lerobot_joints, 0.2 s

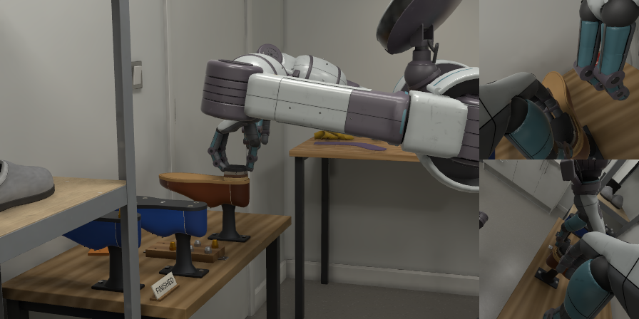R joints 39 80 17 107 117 -91 -53, 544 -493 253, 1 0 -100, 26 97 0, 70, tips 22 13 153, 30 103 155, 6 103 154. L joints 133 -4 -91 100 62 -87 91, 597 -343 211, -1 0 -100, -97 24 1, 48, tips 22 -23 153, 29 -92 154, 6 -92 154. Torso joints 329. Base. Camera 410 1650 567, 9 -98 -17, -100 -9 -1
{"right_j1.pos": 38.5, "right_j2.pos": 79.9, "right_j3.pos": 16.6, "right_j4.pos": 107.4, "right_j5.pos": 117.4, "right_j6.pos": -91.4, "right_j7.pos": -52.8, "right_grip.pos": 58, "right_thumb_x.pos": 21.5, "right_thumb_y.pos": 12.9, "right_thumb_z.pos": 153.2, "right_index_x.pos": 29.8, "right_index_y.pos": 102.9, "right_index_z.pos": 154.7, "right_middle_x.pos": 5.9, "right_middle_y.pos": 102.8, "right_middle_z.pos": 154.5, "left_j1.pos": 133.1, "left_j2.pos": -3.8, "left_j3.pos": -90.6, "left_j4.pos": 100.0, "left_j5.pos": 62.1, "left_j6.pos": -87.3, "left_j7.pos": 91.2, "left_grip.pos": 40, "left_thumb_x.pos": 21.6, "left_thumb_y.pos": -23.4, "left_thumb_z.pos": 153.3, "left_index_x.pos": 28.6, "left_index_y.pos": -91.6, "left_index_z.pos": 154.5, "left_middle_x.pos": 6.0, "left_middle_y.pos": -92.2, "left_middle_z.pos": 154.5, "t1.pos": 328.8, "forward.pos": 0.0, "left.pos": 0.0, "turn_left.pos": 0.0}

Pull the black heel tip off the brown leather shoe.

{"right_j1.pos": 38.5, "right_j2.pos": 79.9, "right_j3.pos": 16.6, "right_j4.pos": 107.4, "right_j5.pos": 117.4, "right_j6.pos": -91.4, "right_j7.pos": -52.8, "right_grip.pos": 59, "right_thumb_x.pos": 21.5, "right_thumb_y.pos": 12.2, "right_thumb_z.pos": 152.5, "right_index_x.pos": 29.7, "right_index_y.pos": 103.3, "right_index_z.pos": 153.8, "right_middle_x.pos": 5.9, "right_middle_y.pos": 103.0, "right_middle_z.pos": 154.5, "left_j1.pos": 133.6, "left_j2.pos": -3.7, "left_j3.pos": -89.8, "left_j4.pos": 99.9, "left_j5.pos": 62.7, "left_j6.pos": -87.9, "left_j7.pos": 90.9, "left_grip.pos": 28, "left_thumb_x.pos": 26.8, "left_thumb_y.pos": -76.8, "left_thumb_z.pos": 132.1, "left_index_x.pos": 29.0, "left_index_y.pos": -54.8, "left_index_z.pos": 142.5, "left_middle_x.pos": 6.8, "left_middle_y.pos": -72.0, "left_middle_z.pos": 148.0, "t1.pos": 329.0, "forward.pos": 0.1, "left.pos": 0.2, "turn_left.pos": 0.0}
